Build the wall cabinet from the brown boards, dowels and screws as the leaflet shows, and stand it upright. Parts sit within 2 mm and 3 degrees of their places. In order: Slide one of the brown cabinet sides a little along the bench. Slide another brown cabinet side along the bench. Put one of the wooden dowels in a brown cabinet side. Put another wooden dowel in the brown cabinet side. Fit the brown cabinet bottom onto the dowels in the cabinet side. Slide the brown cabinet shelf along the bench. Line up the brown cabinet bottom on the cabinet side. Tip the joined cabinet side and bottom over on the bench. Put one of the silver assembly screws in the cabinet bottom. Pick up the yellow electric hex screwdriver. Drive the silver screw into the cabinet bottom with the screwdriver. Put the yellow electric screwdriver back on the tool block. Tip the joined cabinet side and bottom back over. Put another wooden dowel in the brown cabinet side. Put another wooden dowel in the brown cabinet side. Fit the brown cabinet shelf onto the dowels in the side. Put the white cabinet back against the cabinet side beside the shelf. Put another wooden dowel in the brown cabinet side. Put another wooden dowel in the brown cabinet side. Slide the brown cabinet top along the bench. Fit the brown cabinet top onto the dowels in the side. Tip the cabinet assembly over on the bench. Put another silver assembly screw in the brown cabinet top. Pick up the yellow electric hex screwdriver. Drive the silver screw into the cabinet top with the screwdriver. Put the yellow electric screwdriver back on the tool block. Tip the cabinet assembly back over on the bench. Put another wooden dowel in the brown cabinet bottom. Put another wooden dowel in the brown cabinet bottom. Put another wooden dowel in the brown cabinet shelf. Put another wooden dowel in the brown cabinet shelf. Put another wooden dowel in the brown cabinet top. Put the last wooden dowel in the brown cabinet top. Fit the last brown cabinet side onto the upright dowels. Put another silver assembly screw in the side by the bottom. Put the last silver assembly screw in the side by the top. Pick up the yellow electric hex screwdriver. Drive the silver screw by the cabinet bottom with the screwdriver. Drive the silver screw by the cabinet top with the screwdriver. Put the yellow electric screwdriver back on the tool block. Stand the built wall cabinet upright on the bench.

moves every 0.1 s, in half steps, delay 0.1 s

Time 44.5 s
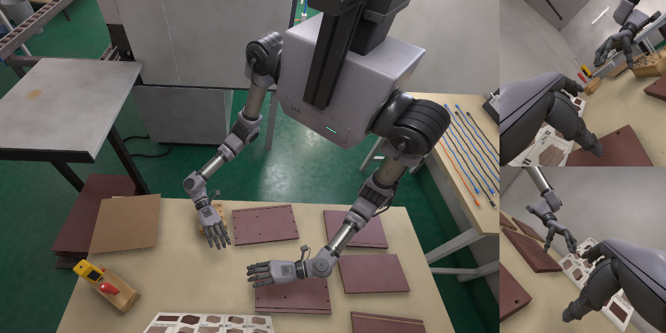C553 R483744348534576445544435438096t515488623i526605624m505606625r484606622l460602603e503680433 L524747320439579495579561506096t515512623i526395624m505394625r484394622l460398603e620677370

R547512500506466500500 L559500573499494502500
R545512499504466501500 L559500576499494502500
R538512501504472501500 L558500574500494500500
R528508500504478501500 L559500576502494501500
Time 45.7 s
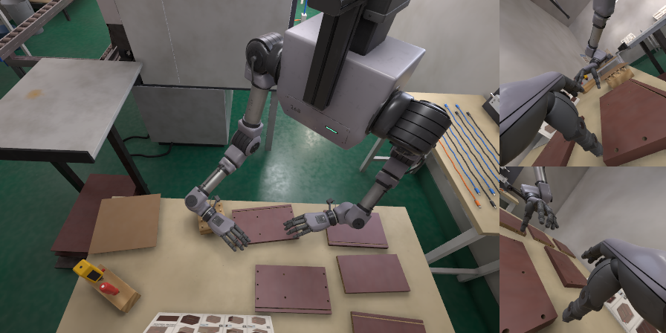C553 R497748349549579462562438452096t515488623i526605624m505606625r484606622l460602603e504680421 L560747363440579486577561517096t515512623i526395624m505394625r484394622l460398603e644657395

hold
hold
hold
hold
hold
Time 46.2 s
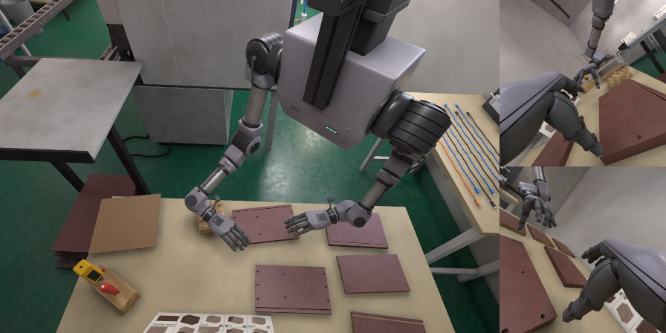C553 R497748349549579462562438452096t515488623i526605624m505606625r484606622l460602603e504680421 L560747363440579487577562517096t515512623i526395624m505394625r484394622l460398603e644657394

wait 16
R500518500 L500518500
R498536499 L499536502
R497544497 L497546500
R497542497 L498544499
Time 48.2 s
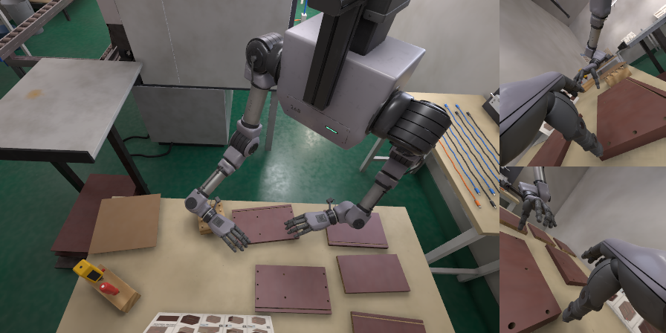C553 R497753349549578462562438452096t515488623i526605624m505606625r484606622l460602603e499678416 L559752363440579487577562517096t515512623i526395624m505394625r484394622l460398603e641661392

R500536500 L500536500
R500526500 L500526500
R504516501 L494516500
R512508502 L488508498
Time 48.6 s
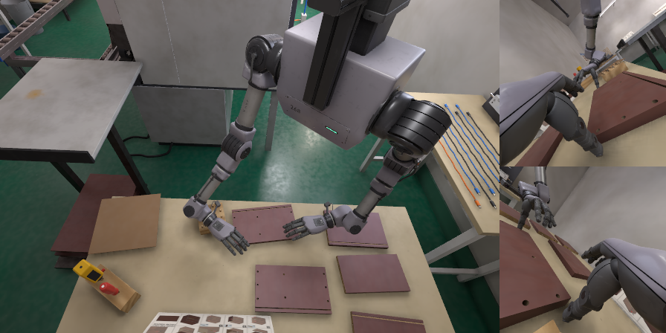C553 R497760349549578462562438452096t515488623i526605624m505606625r484606622l460602603e493675409 L559760363440579487577562517096t515512623i526395624m505394625r484394622l460398603e637665388

R516504503 L487504500
R517502504 L487502500
R519502503 L483502499
R519502503 L481502497t501498501
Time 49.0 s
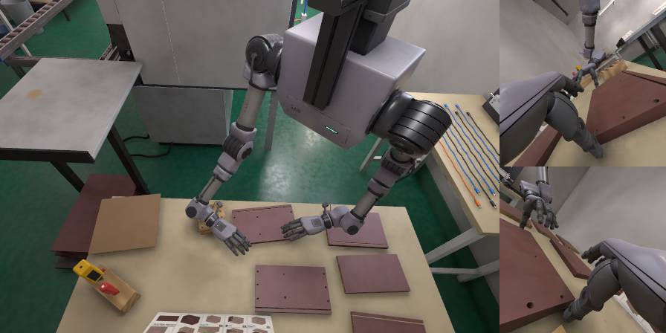C553 R499760349549579462562439452096t514488623i526605624m505606625r484606622l460602603e497677412 L557760363441579487578561517096t514514622i526395624m505394625r484394622l460398603e636665389

R516502503t502499500 L487502497
R512502505 L490502499t501496501
L493504499t501495502
R506502502t505502501 Lt502493502
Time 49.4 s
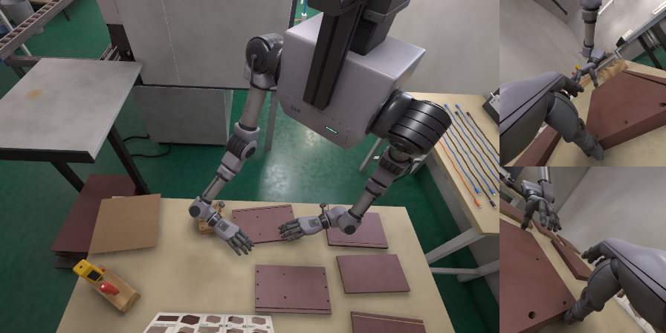C553 R501760349548579462563439452096t512486622i526605624m505606625r484606622l460602603e500678413 L555760363441580487578560517096t514517621i526395624m505394625r484394622l460398603e635665390

Rt506502501 Lt502492503
Rt506503501 Lt502492503
Rt507504501 Lt502491503
Lt502491503
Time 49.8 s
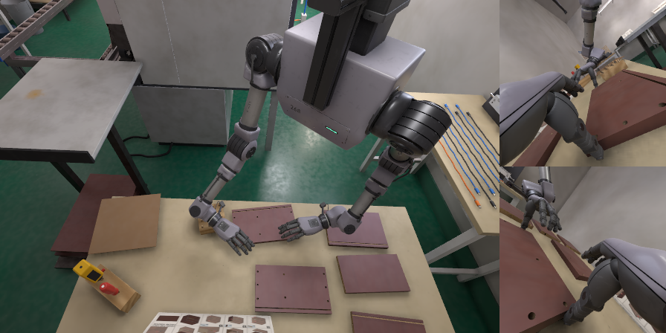C553 R501760349548579462563439452096t513487622i526605624m505606625r484606622l460602603e500678413 L555760363442580487578560517096t515515622i526395624m505394625r484394622l460398603e635665390

Rt507505501 Lt502490503
R507502504500502497500 L493502499
R505502509500506497500t507504501 L492502491500504506500t502489503
R503500521501512496500 L493502481500510506500t502489504
R502502538501520496500t508503501 L490502463498520506500t501488504
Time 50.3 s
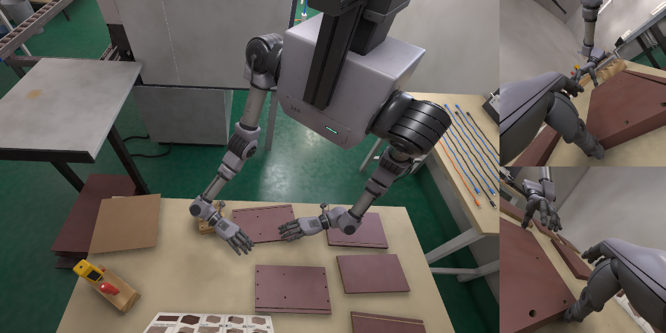C553 R501760351546579461562439450096t514488622i526605624m505606625r484606622l460602603e501679417 L555760362442581490579559515096t519515622i526395624m505394625r484394622l460398603e635665388

R500502552500528497500 L487502447498528506500t498487504
R507502560500534497500 L482502438498532506500t495487504
R514500567500536494500t509504501 L476502441498534506500t494486504
R522500570500536494500 L470502449498534506500t494486504
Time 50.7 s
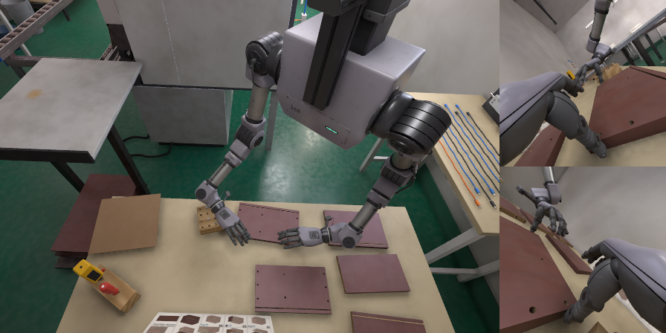C553 R500760362537580452550440438096t513487622i526605624m505606625r484606622l460602603e510681437 L553760352440580503580560498096t518516622i526395624m505394625r484394622l460398603e635670378

R527502567500536494500t510504501 L465502452498534506500t495484504
R535500564500536494500 L461502459498534506500t495484504
R540500565498536496500t510504501 L457502464498534506500t496483505
R547500563497534495500t510505501 L455502476500534506500t498483504
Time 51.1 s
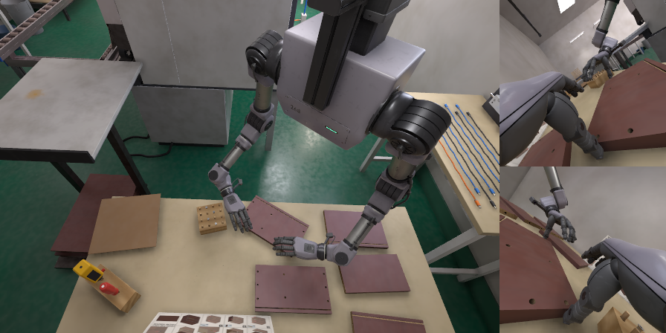C553 R505760376524580445534440427096t515486622i526605624m505606625r484606622l460602603e521677457 L547760344443580517577560478096t512515622i526395624m505394625r484394622l460398603e627676367

R552502559497536495500 L452502483500534506500t500483505
R560502556498536496500 L451500490503534505500t502483505
R566500552497536497500 L452500499503532505500t504482505
R571500549495536496500 L452500507503532505500t507482505
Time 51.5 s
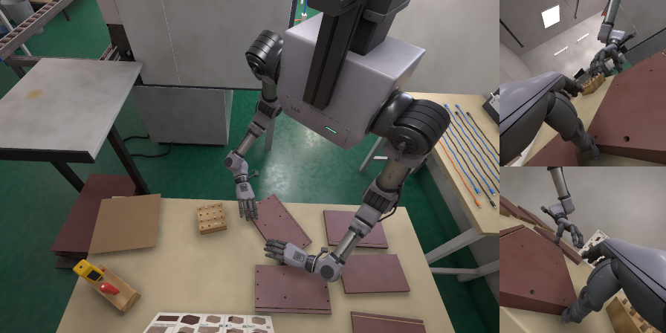C553 R515760389510580441515440421096t517487622i526605624m505606625r484606622l460602603e533670470 L538760341448580530569560460096t508513622i526395624m505394625r484394622l460398603e614680358

R575500545495536496500 L453500515503532503500t509483505
R578500537495536496500t506505501 L454500524503534503500t510484505
R581500528494534498500t505505501 L459500531504532501500t511484504
R567498517494528498500t503505502 L469500531504526501500t511484504
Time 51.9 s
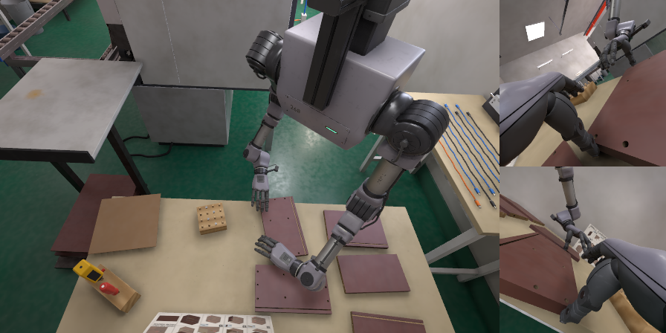C553 R530760399496580440496440420096t519486622i526605624m505606625r484606622l460602603e546663475 L529760344456580541557560444096t510511623i526395624m505394625r484394622l460398603e599681352

R548498509496522499500t502506502 L478500526504520501500t511485504
R527498499496514499500t501507502 L489500519t512486504
R509498495 Lt511488503
R503498497t501509502 L502500504504500498500t510488503
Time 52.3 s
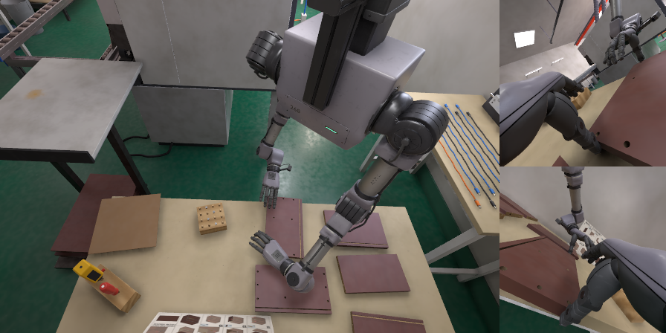C553 R537760401490580441488440421096t518484621i526605624m505606625r484606622l460602603e551661475 L526760347459579545551561439096t514510624i526395624m505394625r484394622l460398603e593681351

R500498500t500508502 L501500498t510488503
R497498503 L500500494t509489503
R498498506t499506501 L501500493t507491502
R499490507t498506501 L501492493t505494501
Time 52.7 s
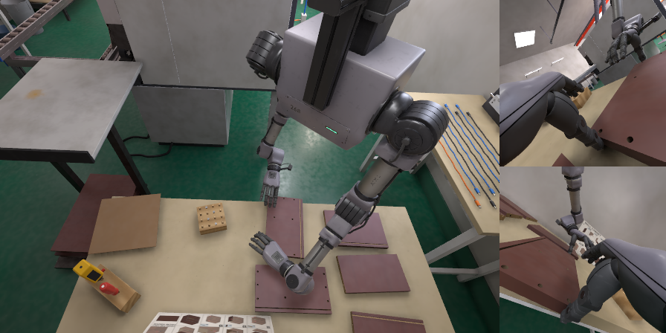C553 R537760403490579440487439422096t518487622i526605624m505606625r484606622l460602603e550661475 L526760345460579546551561440096t520505625i526395624m505394625r484394622l460398603e592681348

R499478504t498505501 L502482494t503497501
R499462507t498503501 L501466493t501500500
R499450510 L501454490t499502500
R501462511t499499500 L499462492t495507498
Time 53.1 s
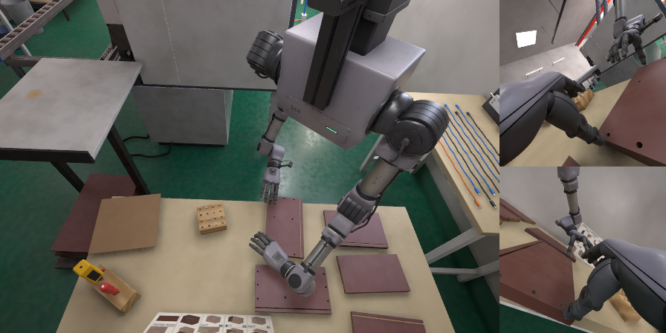C553 R537753404490579440487439422096t515491623i526605624m505606625r484606622l460602603e553656481 L526753343460579547551561440095t522504626i526395624m505394625r484394622l460398603e596681352

Rt500497500 Lt494508498
R500498497t500497500 Lt495506498
Rt500498500
R500498500 L501498498
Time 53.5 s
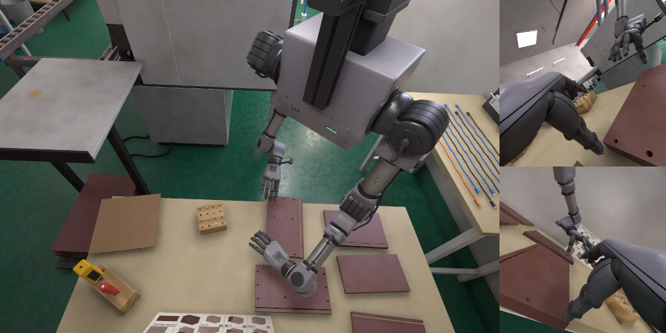C553 R537751405490579439487439422096t515488623i526605624m505606625r484606622l460602603e553654482 L526751343460579547551562440096t515511623i526395624m505394625r484394622l460398603e597681352

R499490502 L500488500
R500478500 L500478500
R502480501 L499480502
L500492500
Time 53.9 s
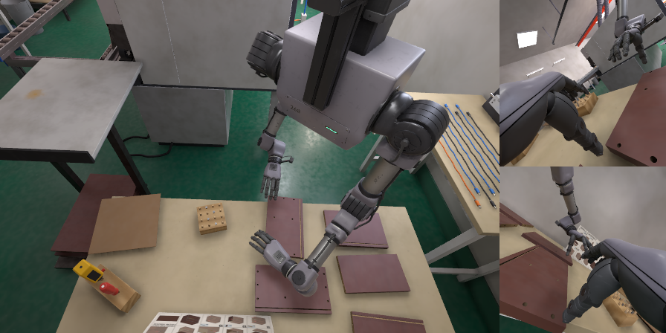C553 R537748405490579439487439422096t515488623i526605624m505606625r484606622l460602603e555652484 L526748343460579547551561440096t515512623i526395624m505394625r484394622l460398603e598681354

hold
hold
R500500500
B499497500
B497489498
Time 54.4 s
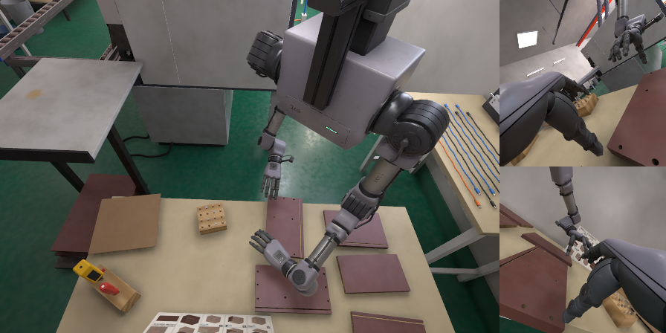C553 R537748405490579439487438422096t515488623i526605624m505606625r484606622l460602603e554652484 L526748343460579547551562440096t515512623i526395624m505394625r484394622l460398603e598681354

B494480497
B492471495
B490463494
B487456493
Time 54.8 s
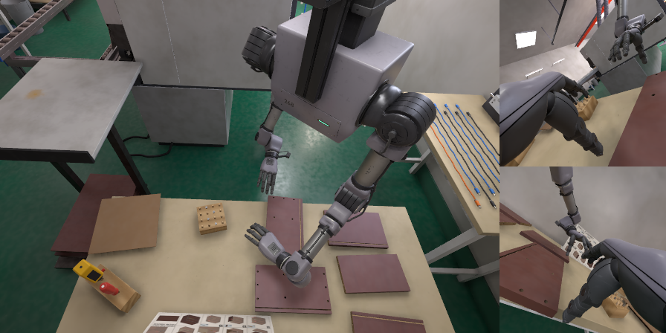C553 R531748415489579439486438422096t515488623i526605624m505606625r484606622l460602603e549652494 L519748353461579547551562440096t515512623i526395624m505394625r484394622l460398603e591681364

B485449492
B483444491
B482439490
B481434489
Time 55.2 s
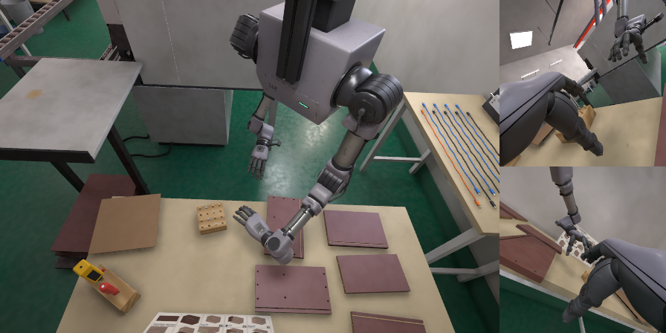C553 R519748438487579440484438423096t515488623i526605624m505606625r484606622l460602603e540652516 L505748376462579548549561438096t515512623i526395624m505394625r484394622l460398603e578681385

B481433489
B480433489
B480434489
B480434489
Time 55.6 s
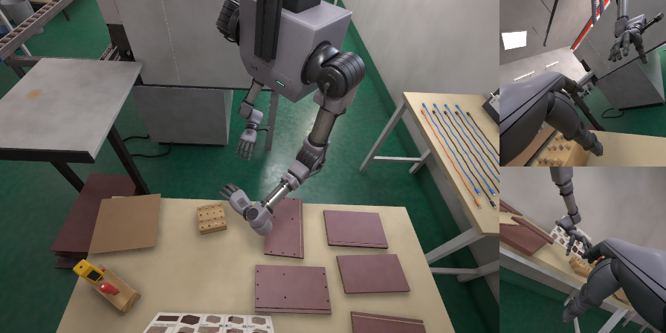C553 R505748465485579440481438423096t515488623i526605624m505606625r484606622l460602603e528652543 L489748404464579550547561437096t515512623i526395624m505394625r484394622l460398603e562681410

B482437490
B483441491
B484446491
B486452492
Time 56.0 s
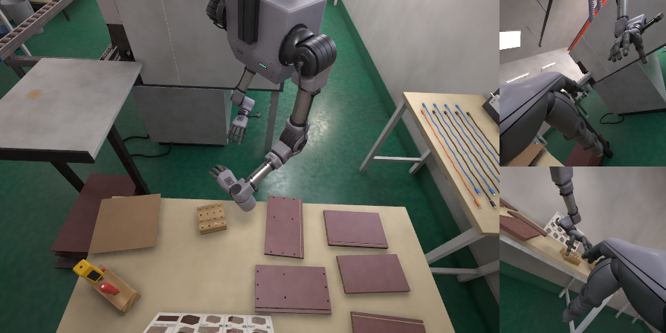C553 R493748490484579441479438424096t515488623i526605624m505606625r484606622l460602603e519652567 L475748430465579551545561435096t515512623i526395624m505394625r484394622l460398603e549681434

B488460493
B490467495
B493476496
B496485497
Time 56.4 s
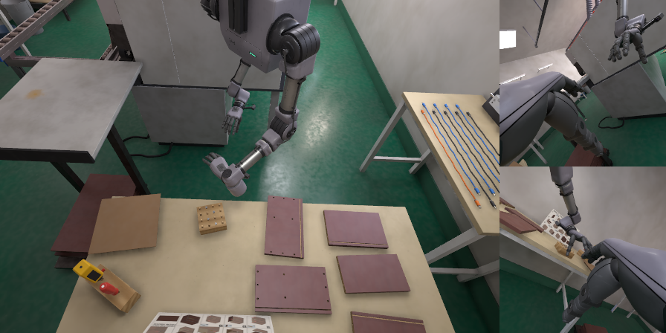C553 R487748506483579441478439424096t515488623i526605624m505606625r484606622l460602603e514652581 L468748445466579551544562435096t515512623i526395624m505394625r484394622l460398603e542681447

hold
hold
hold
hold
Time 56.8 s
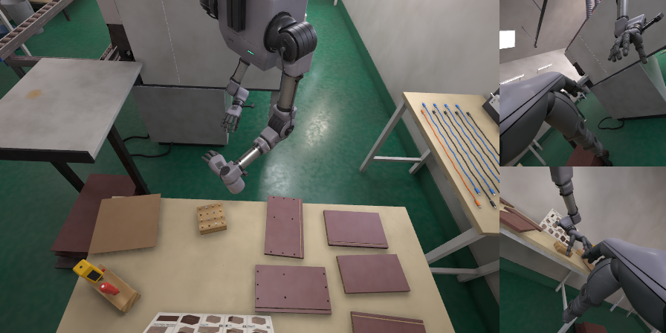C553 R486748506483579441478438424096t515488623i526605624m505606625r484606622l460602603e513652582 L468748446466579551544561434096t515512623i526395624m505394625r484394622l460398603e541681448

hold
hold
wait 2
Lr501507501l500501500
Lr503533498l504518506
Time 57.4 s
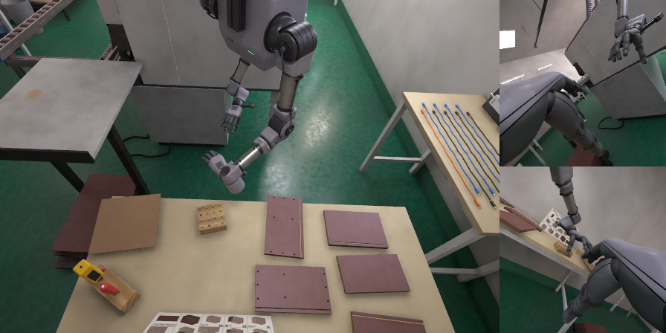C553 R486748506483579441478438424096t515488623i526605624m505606625r484606622l460602603e513652583 L467748446466579551544562435096t515512623i526395624m505394625r484395622l460398603e541681448

Lr505561474l510548499
Lr504553453l512560473
Lr501527451l508540454
Lr500506471l502514461
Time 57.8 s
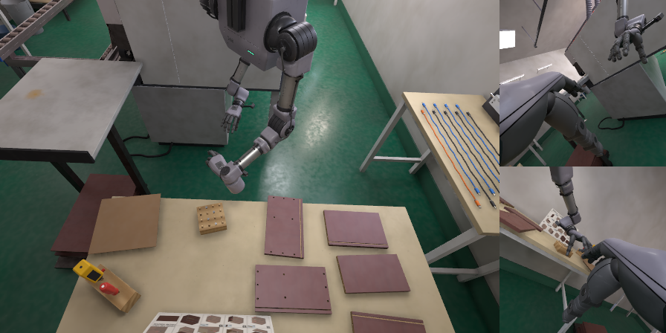C553 R486748506483579441478438424096t515488623i526605624m505606625r484606622l460602603e513652583 L467748446466579551544562435096t515512623i526395624m505394625r489459578l473462579e541681448

hold
Lr500500496l500500494
L502500491500496497500t500497501i500503501m500503500
L505498475498488493500t500494501i499506501m500507500
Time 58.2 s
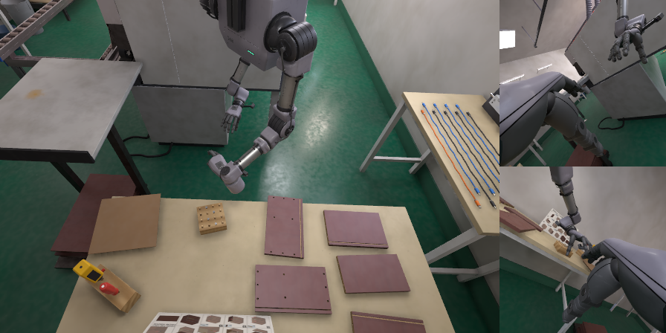C553 R486748506483579441478439424096t515488623i526605624m505606625r484606622l460602603e513652583 L467748445466579551545561435096t515511623i526395625m505394625r489460566l473463560e541681448

L508498460495482491500t500491501i499509501m500509500
L511498447493476486500t500490500i499510500m500510500
L510498441494472485500t500490500i499510500m500510500
L513498438493470484500t500490500i499510500m500511500
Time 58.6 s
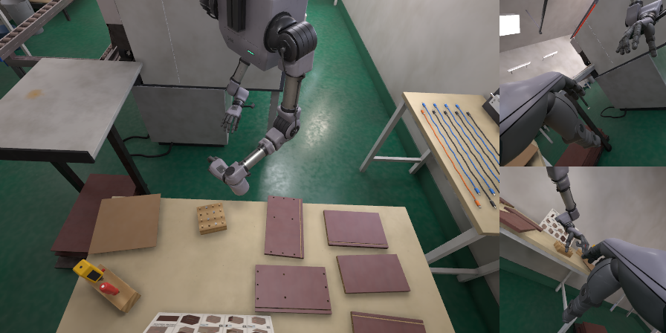C553 R486748506483579441478438424096t515488623i526605624m505606625r484606622l460602603e513652583 L469748435466584542561554442076t515499624i525408626m505407625r489460566l473463560e548681446

L513498438493470484500t500490500i499510500m500511500
L510496438493470484500t500489500i499510500m500511500
L511498437493470484500t500489500i499510500m500511500
L510498438494470485500t500489500i499510500m500511500
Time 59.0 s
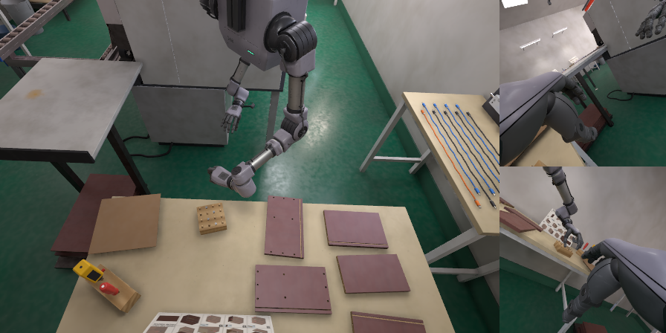C553 R486748506483579441478438424096t515488623i526605624m505606625r484606622l460602603e513652583 L472747421469590530578542455050t515486624i523421626m505421625r489460566l473463560e555680443

L510498438493470484500t500490500i499511500m500511500
L510498438493470484500t500491500i499511500m500511500
L510498441493470484500t500490500i499506500m500505500
L510498438493470484500t500497500i500505500m500505500
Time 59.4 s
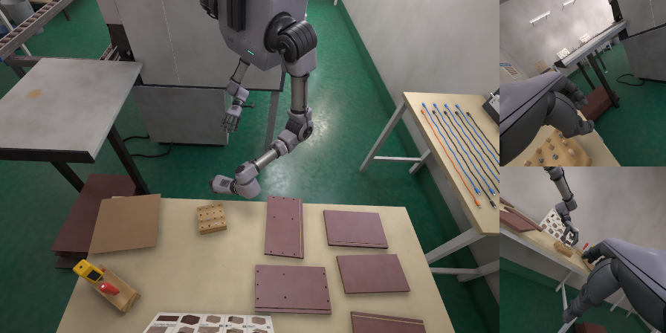C553 R486748506483579441478438424096t515488623i526605624m505606625r484606622l460602603e513652583 L474747407475595520591530472025t515474625i522434626m505434625r489460566l473463560e560679441

L509498440493470484500t500496500
L509498437493470484500t500497499i500504499m500503499
L509498437493470484500t501485496i499508497m500507497r500500498l500500498
L509498437493472484500t500499500i500499500m500499500r500500501l500500499
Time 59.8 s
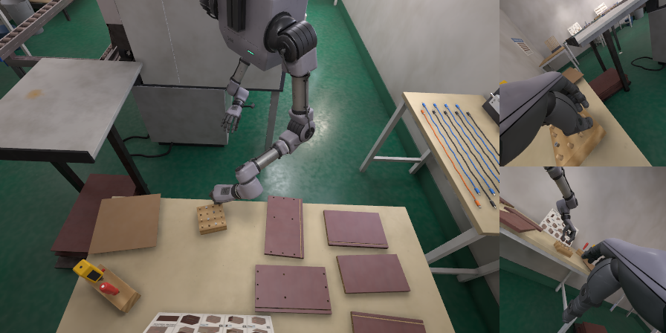C553 R486748506483579441478438424096t515488623i526605624m505606625r484606622l460602603e513652583 L476747393483598511598518492013t516467623i522440625m505439624r489460565l473463559e560679439

L509498437491470482500i500497501m500498501r500500501l500500501
L510498438491470482500t499506502l500500501
L509500440493472484500
L509504440493472484500
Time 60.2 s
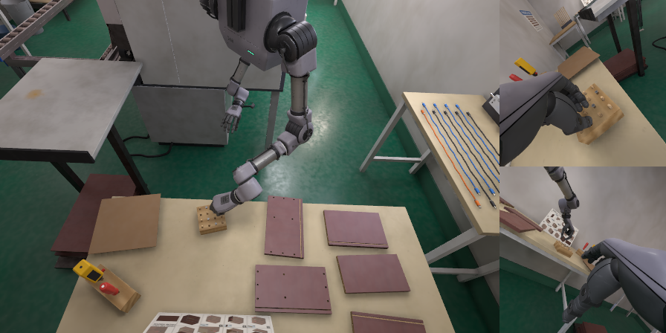C553 R486748507483579441478439424096t515488623i526605624m505606625r484606622l460602603e513652583 L479746379494600503599506513018t515469624i522437626m505437625r489460566l473463560e557679437

L507510451493476486500
L502520476
L501522496
L500512500498500499500
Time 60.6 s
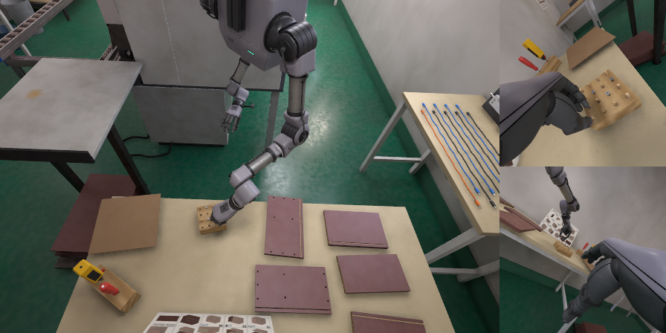C553 R486748506483579441478438424096t515488623i526605624m505606625r484606622l460602603e513652583 L480750372499600500597500523018t515470625i522437626m505437625r489460566l473463560e553679436

hold
L500500500500500500500
hold
hold
L500520500
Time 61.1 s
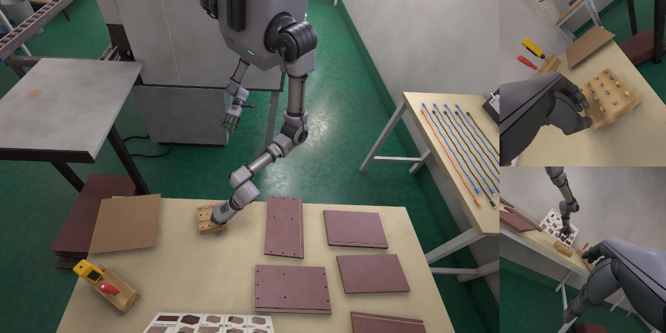C553 R486748506483579441478438424096t515488623i526605624m505606625r484606622l460602603e513652583 L480750372500600500597500523018t515470625i522437626m505437625r489460566l473463560e553680436

L500540500
L499538502
L500522500
L500508500
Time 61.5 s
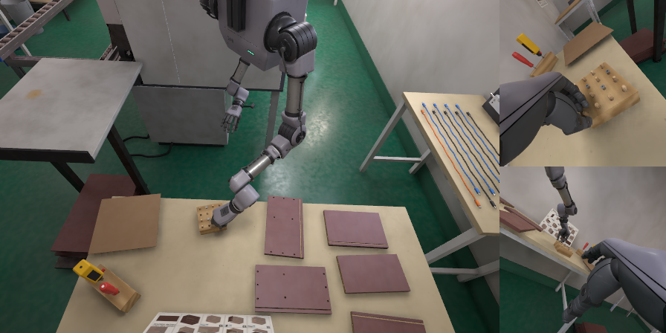C553 R486748506483579441478439424096t515488623i526605624m505606625r484606622l460602603e513652583 L480757372500600500597500523018t515470625i522437626m505437625r489460566l473463560e550680435

hold
Lt500497500i500502500m500501500
Lt500494500i499505500m500505500
Lt500494500i499506500
L502502501t500495500i499506500m500505500
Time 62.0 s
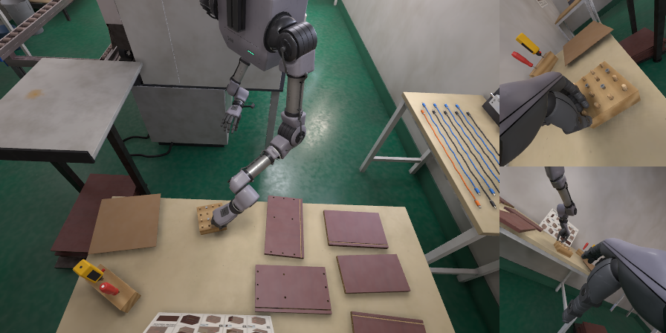C553 R486748506483579441478438424096t515488623i526605624m505606625r484606622l460602603e513652583 L480757372500600500597500523011t515466625i522440626m505440625r489460566l473463560e550680435

Lt500495500i499506500m500505500
Lt500500499i499507499m500505500
Lt500500499m500505500
Lt500497499i500502499m500500499
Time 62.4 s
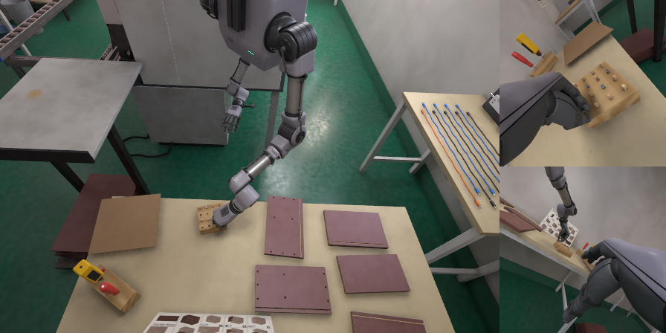C553 R486748506483579441478438424096t515488623i526605624m505606625r484606622l460602603e513652583 L480757372500600500597500523002t515463624i521446626m505446625r489460566l473463560e550680435

Lt501491498i500502499m500501499r500500499l500500499
Lt501487496i500504498m500502498r500500497l500500497
Lt501491498i500503499
Li500503499r500500497l500500497
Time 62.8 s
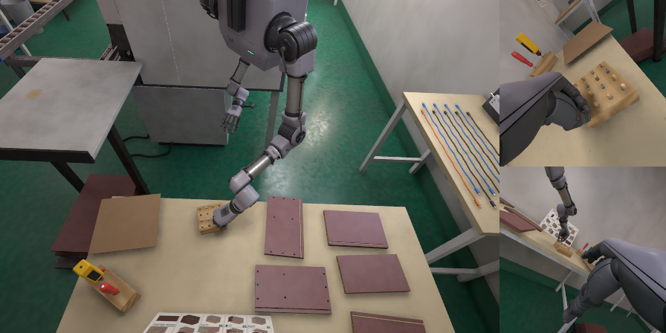C553 R486748506483579441478438424096t515488623i526605624m505606625r484606622l460602603e513652583 L480757372500600500597500523000t515461624i521448625m505445625r489460564l473463558e550680435

Lr500500497
hold
Lr500499498l500499498
hold
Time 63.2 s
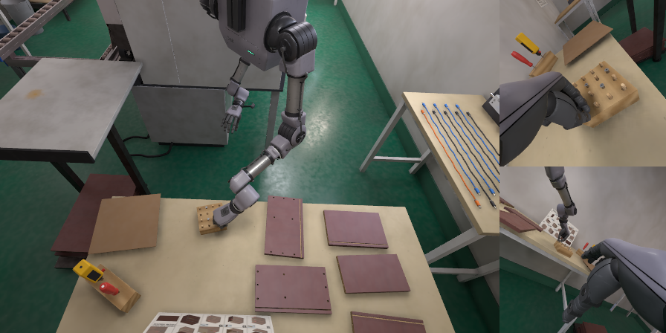C553 R486748506483579441478438424096t515488623i526605624m505606625r484606622l460602603e513652583 L480757372500600500597500523000t515461625i521448625m505445625r489459560l473462554e550680435

hold
L498494499
L498486499
L498476499t501492497i500504499m500504498r500499499l500499500
L503468497
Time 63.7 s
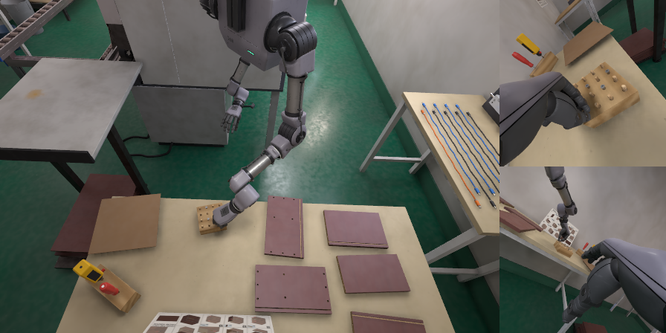C553 R486748506483579441478438424096t515488623i526605624m505606625r484606622l460602603e513652583 L480755372500600500597500523000t515460624i521448625m505445625r488459560l473462554e551680435

L519464490t501491497m500506498r500499497l500499498
L541468479501502498500
L565484466
L581500456500504500500
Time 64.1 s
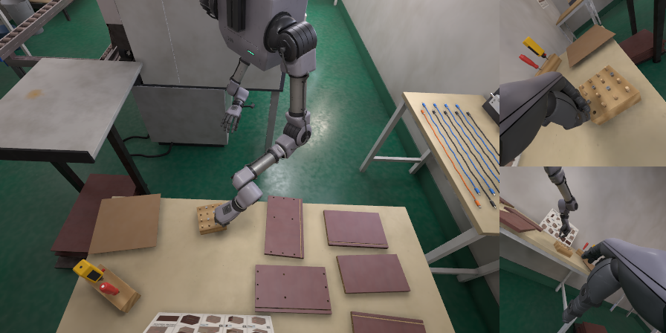C553 R486748507483579441478439424096t515488623i526605624m505606625r484606622l460602603e513652583 L486748369500600500597500523000t515460624i521448625m505446625r488457557l472460552e561677431

L588508454
L590508452500504500500
L590508452500504500500
L590508452500504500500
